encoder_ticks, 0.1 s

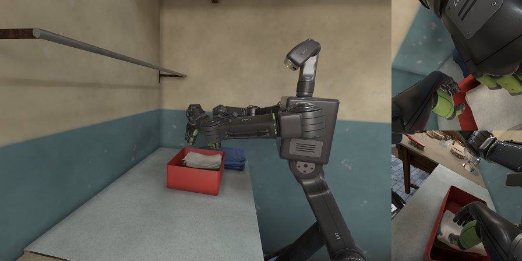R joints 72 54 -73 109 107 -67 -33, 399 -130 174, -13 4 -99, 10 100 2, 29, tips 15 25 125, 21 68 125, 4 68 125, -12 68 122, -28 71 109. L joints 78 -1 -73 62 73 -66 -25, 558 -125 173, 18 13 -97, -17 98 10, 29, tips 15 -25 124, 21 -68 126, 4 -68 125, -13 -69 121, -28 -70 110. Torso joints 479. Base. Camera 186 925 487, 31 -93 -21, -95 -32 4
2866,2657,1221,3289,3266,1289,1674,29,15,25,125,21,68,125,4,68,125,-12,68,122,-28,71,109,2937,2040,1223,2755,2878,1292,1760,29,15,-25,124,21,-68,126,4,-68,125,-13,-69,121,-28,-70,110,479,0,0,2048

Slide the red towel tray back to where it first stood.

2877,2659,1245,3306,3295,1295,1690,28,15,24,124,21,69,125,4,68,125,-12,68,122,-28,71,109,2967,2053,1228,2784,2889,1244,1778,29,14,-24,124,21,-68,126,4,-68,125,-12,-69,122,-27,-70,109,479,0,0,2048
